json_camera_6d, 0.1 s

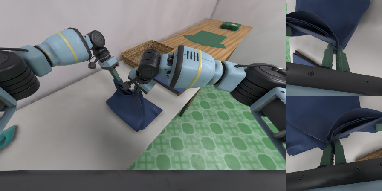R -34 -29 521, -27 36 89, -75 -66 4, 5. L -146 -94 577, 35 72 60, -72 -20 66, 8. Base. Head 0 50. Camera 542, 0 -64 -77
{"right": {"position": [-0.034, -0.029, 0.521], "rotation": [-0.604, 0.659, -0.449, -0.751, -0.659, 0.043], "gripper": 0.005}, "left": {"position": [-0.146, -0.094, 0.577], "rotation": [-0.599, 0.663, -0.449, -0.720, -0.199, 0.665], "gripper": 0.008}, "base": [0.000, 0.000, 0.000], "head": [-0.001, 0.872]}

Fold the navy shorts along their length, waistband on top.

{"right": {"position": [-0.042, -0.027, 0.521], "rotation": [-0.603, 0.661, -0.447, -0.754, -0.656, 0.046], "gripper": 0.005}, "left": {"position": [-0.142, -0.091, 0.576], "rotation": [-0.599, 0.665, -0.446, -0.721, -0.205, 0.662], "gripper": 0.006}, "base": [0.000, 0.000, 0.000], "head": [-0.002, 0.872]}
